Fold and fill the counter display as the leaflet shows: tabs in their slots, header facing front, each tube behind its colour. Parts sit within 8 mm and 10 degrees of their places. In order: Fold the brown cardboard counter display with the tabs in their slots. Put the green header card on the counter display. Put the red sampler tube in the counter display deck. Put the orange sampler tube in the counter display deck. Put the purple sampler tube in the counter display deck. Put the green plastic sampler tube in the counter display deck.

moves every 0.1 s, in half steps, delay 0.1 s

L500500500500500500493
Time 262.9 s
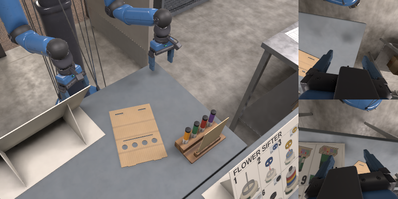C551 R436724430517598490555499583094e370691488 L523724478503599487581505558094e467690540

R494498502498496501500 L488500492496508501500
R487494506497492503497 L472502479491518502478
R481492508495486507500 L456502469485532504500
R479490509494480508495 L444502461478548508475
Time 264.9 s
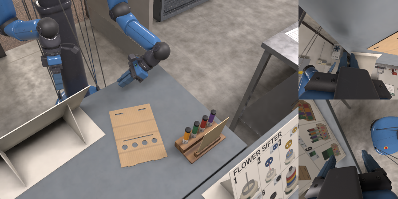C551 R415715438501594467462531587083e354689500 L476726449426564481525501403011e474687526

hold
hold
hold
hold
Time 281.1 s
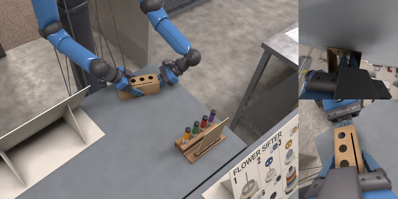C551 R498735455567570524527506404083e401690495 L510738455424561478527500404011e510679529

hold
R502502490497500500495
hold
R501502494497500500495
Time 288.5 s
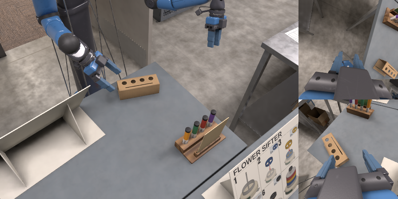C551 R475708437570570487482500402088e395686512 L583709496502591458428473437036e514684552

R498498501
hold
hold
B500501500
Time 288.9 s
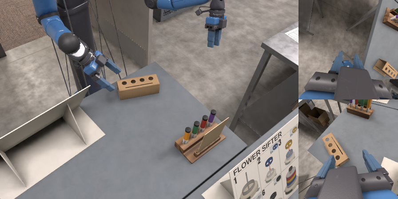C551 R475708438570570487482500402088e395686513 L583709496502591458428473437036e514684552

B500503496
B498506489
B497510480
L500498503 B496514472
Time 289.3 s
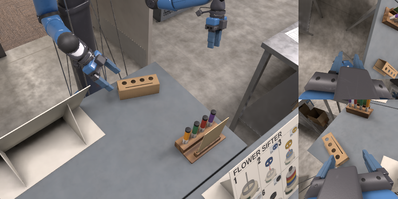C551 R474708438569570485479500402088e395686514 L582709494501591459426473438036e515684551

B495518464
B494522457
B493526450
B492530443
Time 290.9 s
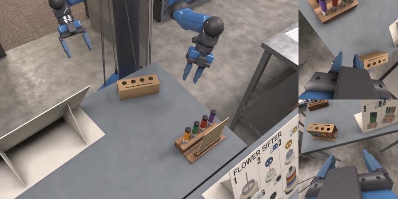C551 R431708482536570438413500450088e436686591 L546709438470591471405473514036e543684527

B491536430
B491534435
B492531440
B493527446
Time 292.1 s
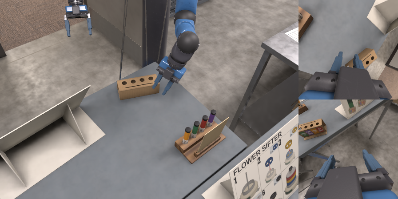C551 R427708508511570430401500484088e470686609 L518709427462591484416473546036e547684510

hold
hold
hold
L522494492496502501500
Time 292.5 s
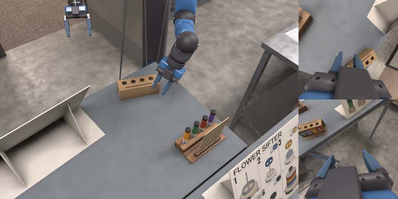C551 R427708508511570430401500484088e470686609 L518709427462591484416473546036e547684510

L544490481490504503500
L564484470481508505500
L579478463474512509500
L586476460469514510500
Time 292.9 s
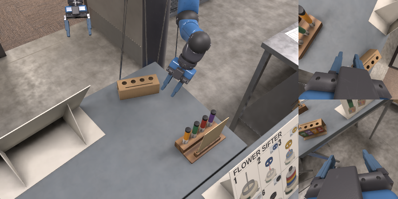C551 R427708508511570430401500484088e470686609 L529706422458588476419475553036e550684510

L588476458466514510500
L586474457464514509500
L586472457466514510500
L585472458469512510500
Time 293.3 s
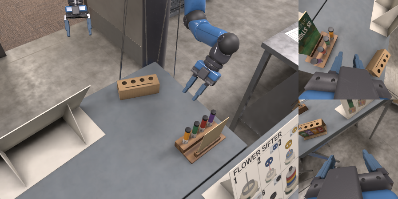C551 R427708508511570430401500484088e470686609 L548701413448576460427485567036e558683509

L585474458472510507500
L586476457477510506500
L586478457480508507500
L586488457483506504500
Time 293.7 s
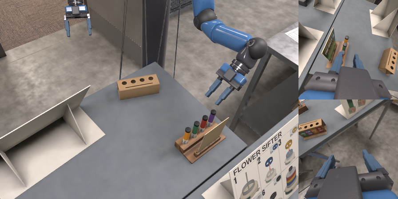C551 R427708508511570430401500484088e470686609 L567695403439563452434494575036e569679503

L582496461487504503500
L565502469493502501500
L546506477496500501500
L523504486
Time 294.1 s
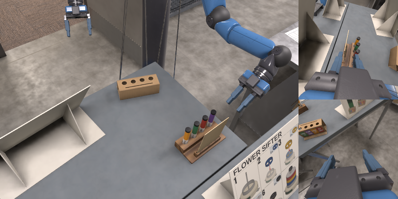C551 R427708508511570430401500484088e470686609 L583695395436558449437499577036e579670495

hold
hold
L498500501
hold
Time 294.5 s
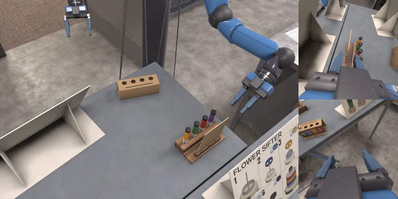C551 R427708508511570430401500484088e470686609 L585695394436557448436500577036e581668493

hold
L488494492502502496500
L474490485506502492500
L465492480510502487500
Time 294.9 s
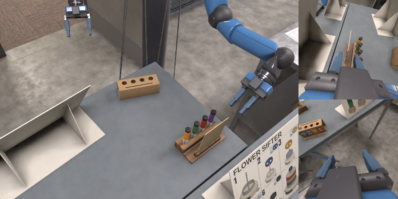C551 R427708508511570430401500484088e470686609 L584694393437559449437500578036e581668492

L462500477513502484500
L464510475511502485500
L468522477508502488500
L469532479505502493500
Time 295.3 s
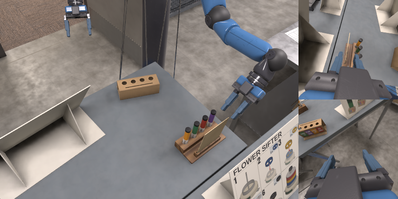C551 R427708508511570430401500484088e470686609 L575697387444570456438500579036e576665486

L470536476
L468540474
L470540476
L472534479
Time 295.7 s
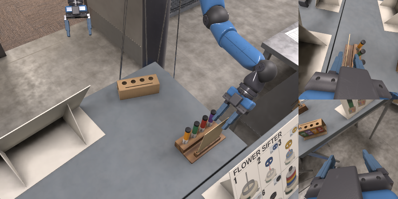C551 R427708508511570430401500484088e470686609 L568705382444571457439500579036e573662482

L477528482
L485516492
L496504498
hold
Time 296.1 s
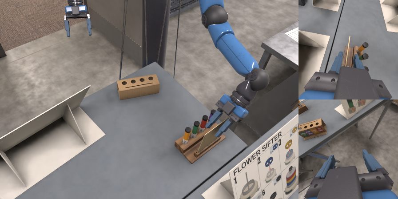C551 R427708508511570430401500484088e470686609 L564709379444571457439500579036e572661480

L501498502500500500495
hold
L500500500
hold
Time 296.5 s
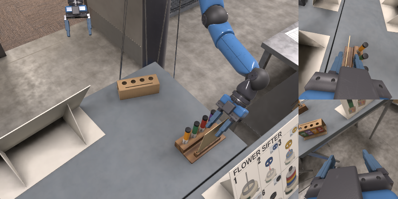C551 R427708508511570430401500484088e470686609 L565709379444571457439500579030e572661480

L500500500500500500495
hold
L500498500500500500495
hold
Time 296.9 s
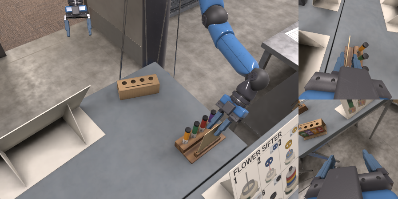C551 R427708508511570430401500484088e470686609 L565709379444571457439500579020e572661480

L500498500500500500495
hold
L500500500500500500495
hold
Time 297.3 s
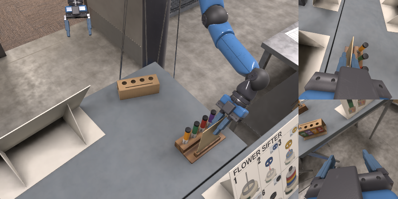C551 R427708508511570430401500484088e470686609 L565709379444571457439500579010e572661480

L500500500500500500497
hold
L500498500500500500497
hold
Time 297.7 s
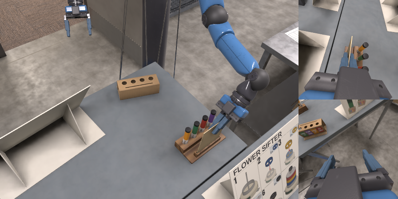C551 R427708508511570430401500484088e470686609 L565709379444571457439500579006e572661480

hold
L501500502499500498505
hold
hold
L500498500500500500500
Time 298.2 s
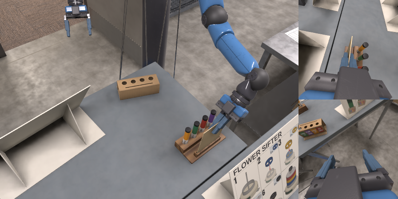C551 R427708508511570430401500484088e470686609 L565709379445571457439500579006e572661480

hold
L500500500
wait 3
L500492500
L500482500
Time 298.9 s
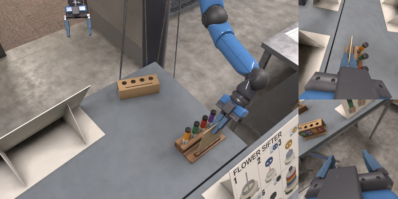C551 R427708508511570430401500484088e470686609 L565709379444571457439500579006e572661480

L500468500
L500458500
L500452500
L498448501
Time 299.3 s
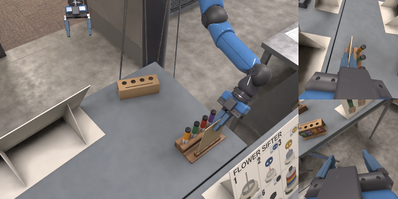C551 R427708508511570430401500484088e470686609 L565703379445571457439500579006e572661481

L495434504
L491422508
L483420514
L474426525500502500500
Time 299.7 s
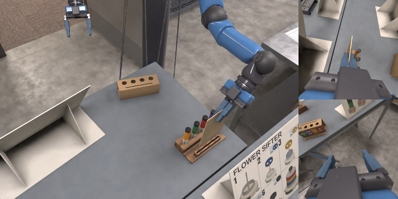C551 R427708508511570430401500484088e470686609 L564689380445571457438500579006e571661480

L460438536500504500500
L447448546
L434462558501506502500
L423476567501508502500
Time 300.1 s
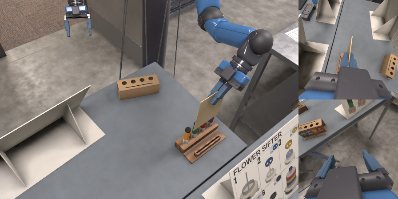C551 R427708508511570430401500484088e470686609 L556675388445571457439501580006e568665483

L418490571502508499500
L415500573502510499500
L415508573502512499500
L417512572502514499500
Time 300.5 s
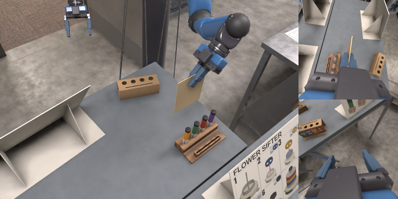C551 R427708508511570430401500484088e470686609 L538671403443572461444501583006e560673491

L417516572502516499500
L415518573502516499500
L415518573502518499500
L417518572502520499500
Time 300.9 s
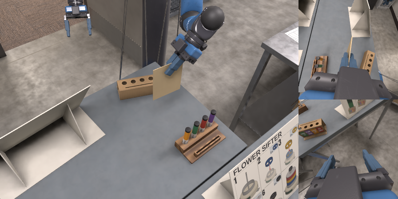C551 R427708508511570430401500484088e470686609 L520674419440573467453501588006e552680501

L422522575503520497500
L427528579503518497500
L437538578502518499500
L452546574502516499500
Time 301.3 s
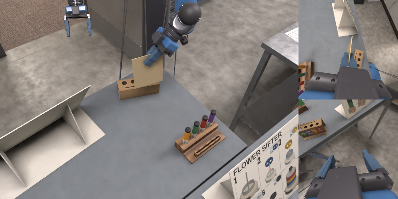C551 R427708508511570430401500484088e470686609 L501681437438575478467501594006e546686515

L471548550502510499500
L486544527500506500500
L496526511500504500500
L500508503
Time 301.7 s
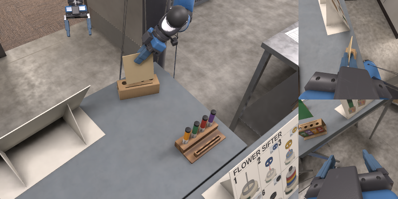C551 R427708508511570430401500484088e470686609 L495690447437576483474501597006e546688523

hold
hold
L496508498501500502500
L493514498501500504500
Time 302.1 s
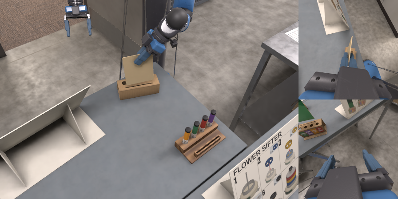C551 R427708508511570430401500484088e470686609 L495691447437576483475500597006e546688524

L497516500
L500512500
L500510500
L497510500
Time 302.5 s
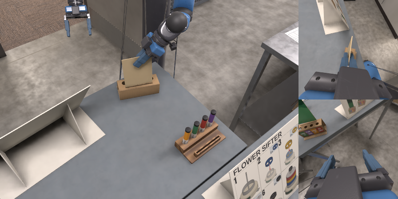C551 R427708508511570430401500484088e470686609 L494694447436575483475499597006e546689525

L496508498498500501500
L494506499500500503500
L497508500501500504500
L503510500499500506500
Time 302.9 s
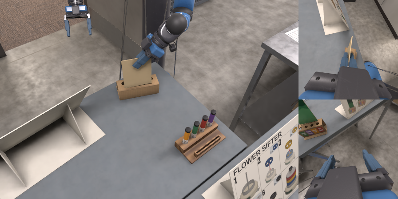C551 R427708508511570430401500484088e470686609 L493695447434573483475500597006e546689526

L507512502499500506500
L507514502500500503500
hold
L503514500501500502500
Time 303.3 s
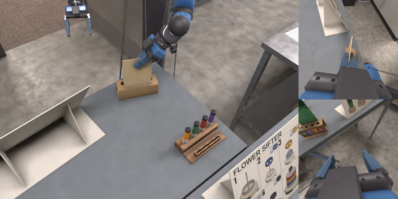C551 R427708508511570430401500484088e470686609 L494696447431571482475500597006e547689528

hold
hold
L503508497
L502504499
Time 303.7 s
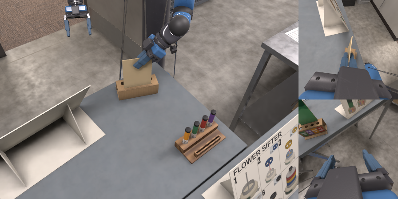C551 R427708508511570430401500484088e470686609 L494696447431570482475501597006e547689528

L503498500
L501492502502500499500
L497486500502500490500
L493484498503500485500
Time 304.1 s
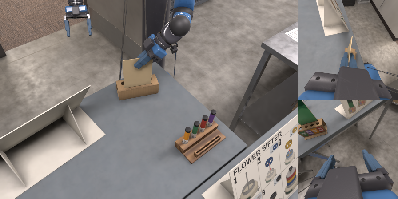C551 R427708508511570430401500484088e470686609 L495695447431570482475499597006e547689528

L494490499501498489500
hold
L500500500
hold
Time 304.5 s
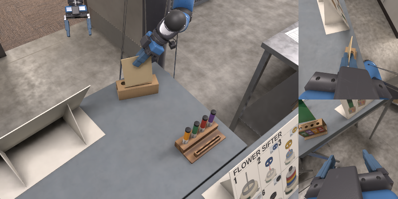C551 R427708508511570430401500484088e470686609 L494693447437576482474501597006e546689524

hold
L501504502501502502500
L500506503
L498506501501500502500
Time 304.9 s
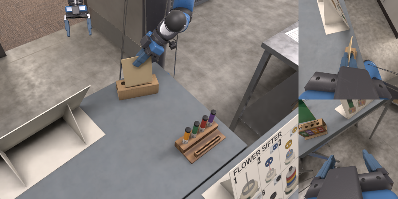C551 R427708508511570430401500484088e470686609 L494693447436575484475500597006e546689524

L500506500
hold
hold
hold
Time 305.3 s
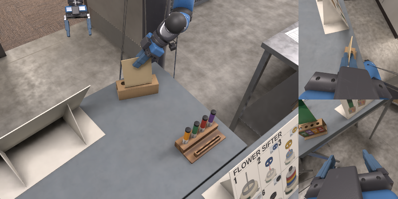C551 R427708508511570430401500484088e470686609 L494694447436575484475499597006e546689525

L500500500
L498502501
L498504501
L499506498
L496506498
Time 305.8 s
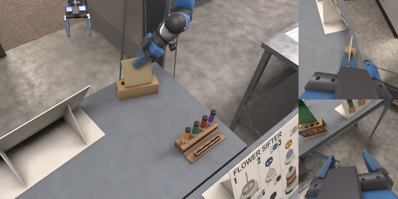C551 R427708508511570430401500484088e470686609 L494695447436575484475499597006e546689525

L493508498500498500500
L496512498500498503500
L503514500499500506500
L506516501499500506500
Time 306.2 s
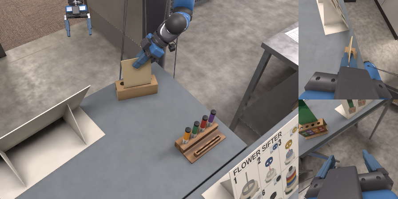C551 R427708508511570430401500484088e470686609 L494695447433572482474500597006e547689527

L504516502500500503500
hold
hold
L499514498
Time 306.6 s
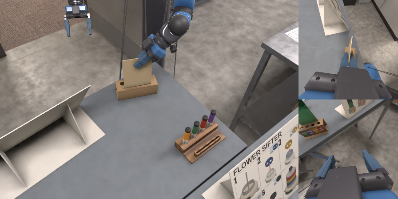C551 R427708508511570430401500484088e470686609 L494696447432571482474500597006e547689528

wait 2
L499508498
L499502498
L495494497501500494500
L493486495502500490500
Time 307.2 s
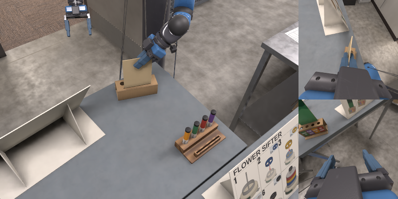C551 R427708508511570430401500484088e470686609 L494696447432571482474500597006e547689528

L493486498502500490500
L494492499
L497500500500500497500
hold
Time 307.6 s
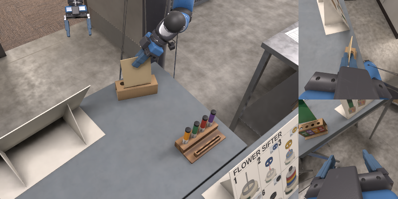C551 R427708508511570430401500484088e470686609 L493694446437576483474500597006e545689524

L500502500
L500502500
hold
hold
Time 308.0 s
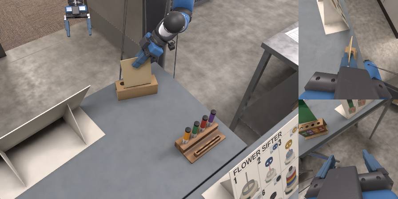C551 R427708508511570430401500484088e470686609 L493694446437576483474500597006e545689524

L500500503
L500502503
hold
hold
hold
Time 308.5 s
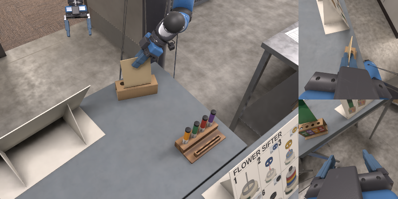C551 R427708508511570430401500484088e470686609 L493694447437576483474500597006e545689525

L500502500
L500506500
hold
hold
hold
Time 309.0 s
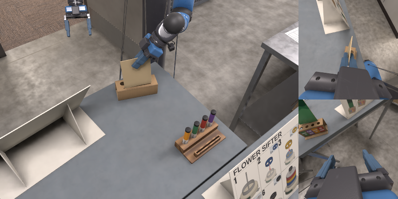C551 R427708508511570430401500484088e470686609 L493695446437576483474500597006e546689525

L500502500
L497504500
L494504499500500503500
L496502498
L500504500498500504500
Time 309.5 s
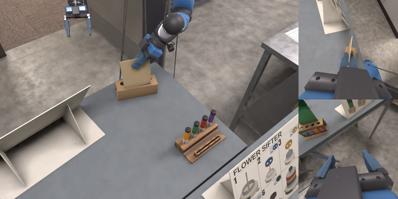C551 R427708508511570430401500484088e470686609 L492696446436575483474500597006e546689525

L506504501498500507500
L507506502498500507500
L508506504499500506500
L504504502
